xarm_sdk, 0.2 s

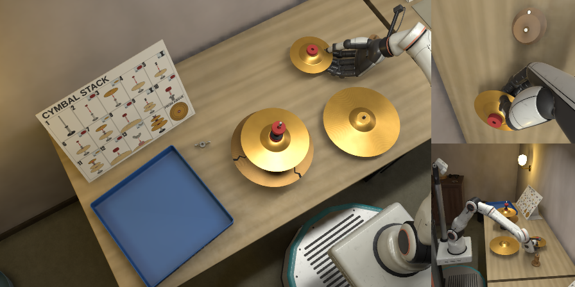R 725 -187 80, 70 69 -19, -6 -21 -98, 0, tips 29 85 158, 30 99 179, 6 96 178, -18 97 173, -39 99 155. Camera 253 585 1335, 29 -20 -94, -55 -83 0
arm.set_servo_cartesian([724.9, -187.3, 80.0, -101.0, -6.1, -44.5])
arm.set_gripper_position(0)
arm.move_thumb(29.1, 85.4, 158.5)
arm.move_index(30.1, 98.9, 179.0)
arm.move_middle(5.7, 96.4, 178.4)
arm.move_ring(-17.6, 96.6, 172.7)
arm.move_little(-39.2, 99.1, 155.1)

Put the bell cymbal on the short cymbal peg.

arm.set_servo_cartesian([725.6, -186.8, 71.6, -104.1, -6.1, -44.7])
arm.move_thumb(28.6, 87.8, 157.0)
arm.move_index(30.0, 93.1, 177.8)
arm.move_middle(5.8, 95.7, 177.8)
arm.move_ring(-17.6, 96.1, 172.6)
arm.move_little(-39.1, 99.0, 155.1)
